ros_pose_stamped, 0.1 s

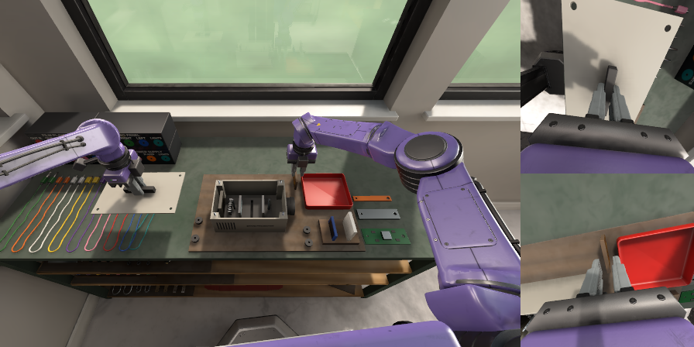R 627 -198 86, 0 0 -100, -10 -100 0, 22. L 538 319 179, 0 0 -100, 100 -9 0, 13. Base. Head -6 52. Camera 127 -7 728, 62 -6 -78, -10 -100 0
right_pose: {position: {x: 0.6275, y: -0.1980, z: 0.0861}, orientation: {x: 0.999, y: -0.050, z: 0.002, w: 0.001}}
right_gripper: {position: 0.0218}
left_pose: {position: {x: 0.5377, y: 0.3192, z: 0.1793}, orientation: {x: 0.739, y: 0.673, z: 0.000, w: 0.000}}
left_gripper: {position: 0.0134}
base: {forward: 0.0000, left: 0.0000, turn_left: 0.000}
head: {pan: -0.100, tilt: 0.900}

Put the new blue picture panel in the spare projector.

right_pose: {position: {x: 0.5828, y: -0.2146, z: 0.1060}, orientation: {x: 0.999, y: -0.049, z: 0.001, w: 0.000}}
left_pose: {position: {x: 0.5371, y: 0.3189, z: 0.1804}, orientation: {x: 0.739, y: 0.673, z: 0.000, w: 0.000}}
left_gripper: {position: 0.0074}
